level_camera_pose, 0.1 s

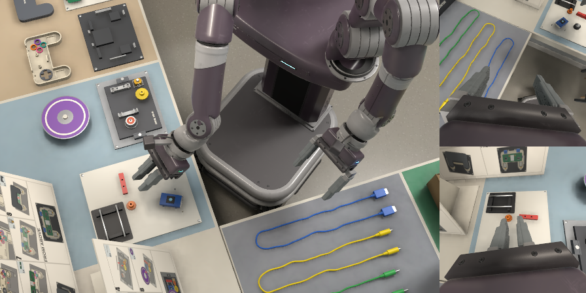R -123 1447 537, -62 69 -36, -50 0 87, 21. L 276 1416 538, -51 74 -43, -59 7 81, 94. Base. Camera 1521, 4 92 40, 100 -4 0
R469862384438569464450500587021 L569854385449574457441507581094 B500500500

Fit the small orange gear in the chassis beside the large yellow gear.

R470864380440569460445501584021
